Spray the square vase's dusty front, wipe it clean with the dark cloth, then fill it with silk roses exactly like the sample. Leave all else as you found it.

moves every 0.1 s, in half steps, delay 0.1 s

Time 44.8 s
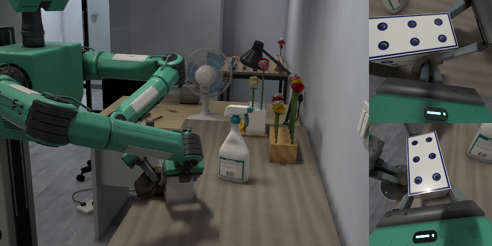C518 R496641566486571569598499521085e424572486 L478645572561579493488500401009e486571653

L490500562
L490500562e511492540
L491508555e509494533
L494518539
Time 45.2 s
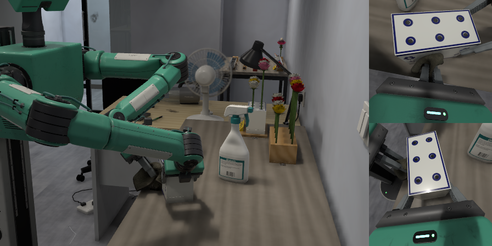C518 R496641566486571569598499521085e424572486 L475646584561579493488500401009e489570661

L501522511
L507522482
L513512459
L517502449
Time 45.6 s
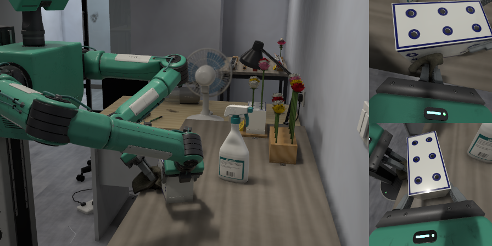C518 R496641566486571569598499521085e424572486 L476650581561579494489500401009e488574658

L518498444
L516496446
L515484457
L512472473
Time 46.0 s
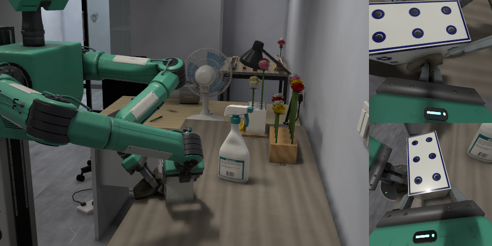C518 R496641566486571569598499521085e424572486 L478649569561579494489501401009e486575651

L506470502
Re501504498 L498476530e506478521
L493484549
L491492558
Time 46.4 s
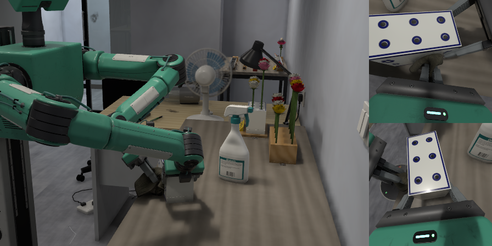C518 R496641566486571569598499521085e425572486 L477645573561579493488500401009e487571654

L490498562
L487496562
L474486556
L457474548
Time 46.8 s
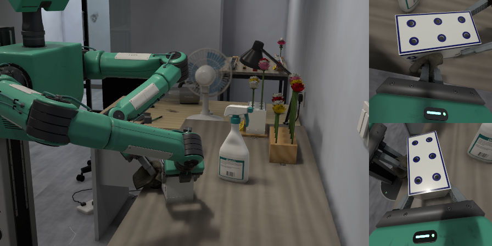C518 R496641566486571569598499521085e424572486 L473643587561579493489500401009e489570662

L442460538e500478503
L432452532e496472489
L429448529e493470481
L433452527e488446474
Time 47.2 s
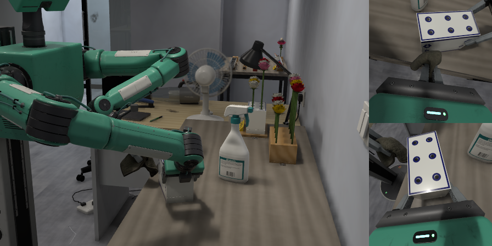C518 R496641566486571569598499521085e424572486 L460634593561579493489500401009e488564660

L459470518e488452480
hold
L497498503
R499500504501500498500 L497500503
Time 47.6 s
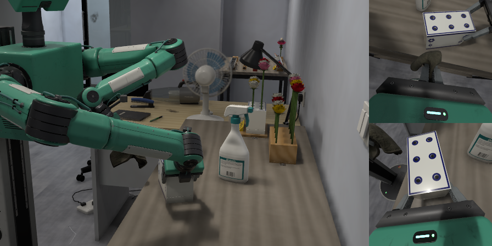C518 R496641566486571569598499521085e424572486 L455630595561579493489500401009e486558657

hold
hold
hold
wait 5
R499498504500500497525 L526496535499498504500
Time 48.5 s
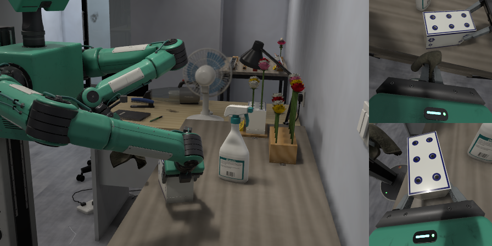C518 R496641566486571569598499521087e424573486 L455630595561579493489500401009e486558657

L555492569499496510500
L568492580500494513500
R500494500 L571494575500494513500e504488636
R501478480 L574494564501494511500
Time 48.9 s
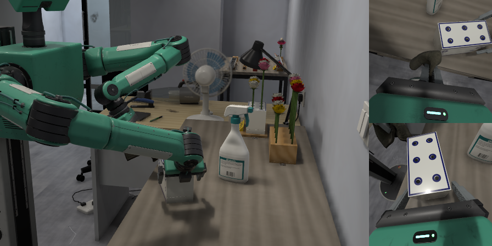C518 R496640566486571569598498521110e424572486 L471629612553585496493499400009e490556685

R504462464 L575494557501496511500
R506454458 L579498555500494513500
R506456458 L580506557500494513500
R501462462507502501500 L577516554500494513500e479512581
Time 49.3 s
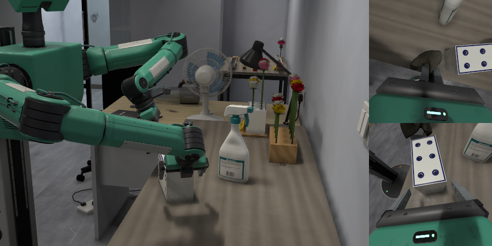C518 R497632557487571569598498521110e421569483 L487629623546589498496500400009e486557710

R495470465514506502500 L573528553501494511500e481514570
R488482467522508502500 L569538552501494511500e483522558
R483488470527508502500 L561546551501494511500
R481490473531510503500 L546548538501494508500
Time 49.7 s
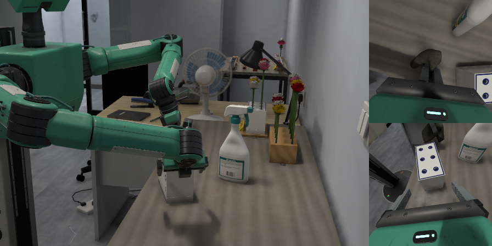C518 R496627550490559580599496516110e414573478 L503638634537593500500500400009e482561724

R481490473531510503500 L529546524499496504500
R482490472530510504500 L511544512
R482490472530510504500 L502540504
R482490472531510503500e473528488 L499540502
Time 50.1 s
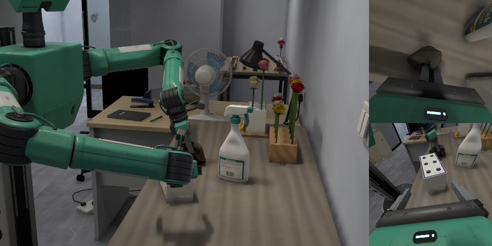C518 R492625543495538593600497507110e405581474 L507648637535594500501500400009e482567726

R483490473529508503500 L499536502500500500540e506518487
R488492483517506501500 L499522502500500500540e505504491
L499506502500498500540e503502497
L497498500500498500525
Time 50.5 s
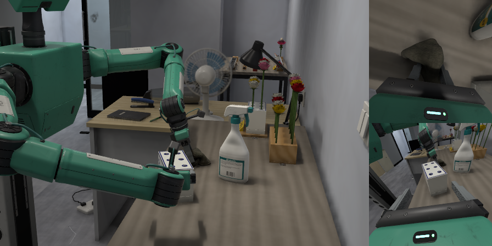C518 R490624539499524597600497502110e401584472 L507654637535594501502500400061e482569724

hold
hold
L499498502
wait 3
L487466503
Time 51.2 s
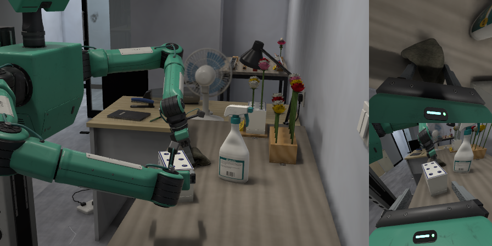C518 R490624539499524597600497502110e401584472 L507653637535594501502500400070e482570724

L476434501
L472422500e493460512
L475424502500500500460e492458506
L491426508500502497460
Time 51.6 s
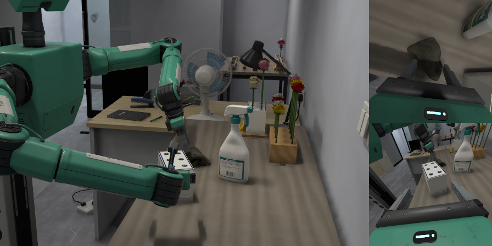C518 R490624539499524597600497502110e401584472 L502638637535594501502500400066e480561727

L511426515498506493460
L541430526497508487500
L566436537497508482500
L581448544497510479500e467486548
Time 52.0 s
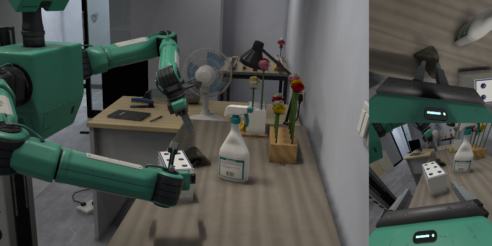C518 R490624539499524597600497502110e401584472 L510622643544590497496498400026e475556735

L587460549497512479500
L590464551497510479500
L590464551497510479500
L588466550498510477500
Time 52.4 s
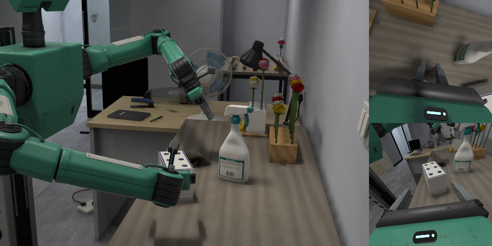C518 R490624539499524597600497502110e401584472 L530614653556582491488497401026e468557746

L590468549498510477500e481504523
L592470546497510479500
L593474544497510479500
L596480541497510479500
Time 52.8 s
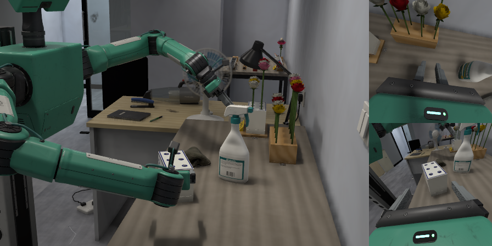C518 R490624539499524597600497502110e401584472 L551608664568572485480498402026e464559751

L597482537497510479500
L598484535498512477500e509510492
L591486531497510479500e514508486
L553492518497506487500e513508487
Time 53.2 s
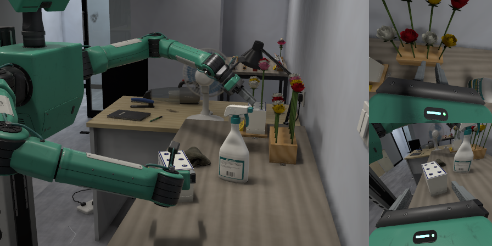C518 R490624539499524597600497502110e401584472 L573605672576560477472500404026e465561750

L516496506e505500494
Le504500495
hold
hold
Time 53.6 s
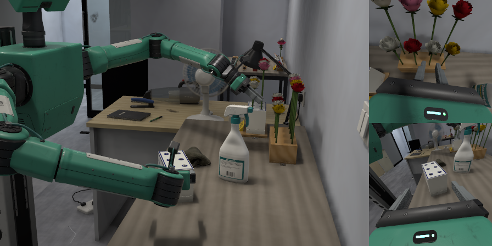C518 R490624539499524597600497502110e401584472 L575604673577559476470500404026e465561750

hold
hold
L497498497
hold
L497498497
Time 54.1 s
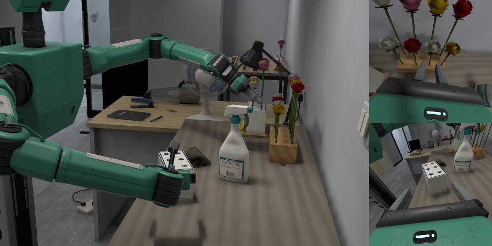C518 R490624539499524597600497502110e401584472 L575604672577559476471500404026e465561750

hold
hold
hold
L519514493
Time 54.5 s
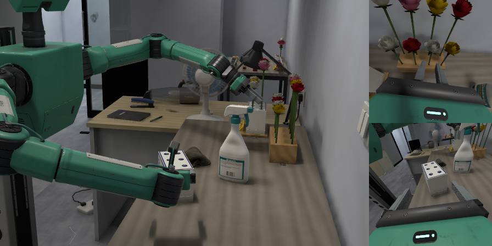C518 R490624539499524597600497502110e401584472 L575604672577559476471500404026e465561749

L541530485
L549538481
L548536483e537514453
L546532486e534512453
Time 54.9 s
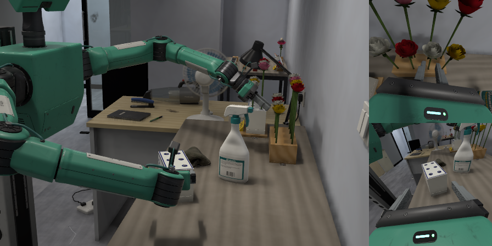C518 R490624539499524597600497502110e401584472 L586613668577559476470500404026e472564741

L541528488e530510455
L532524490
L522516492
L511506496
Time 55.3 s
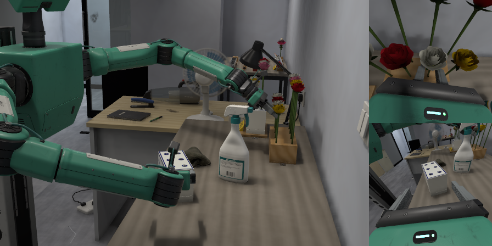C518 R490624539499524597600497502110e401584472 L594618666577559476470500404026e477566733

hold
hold
L496498502500500497474
hold
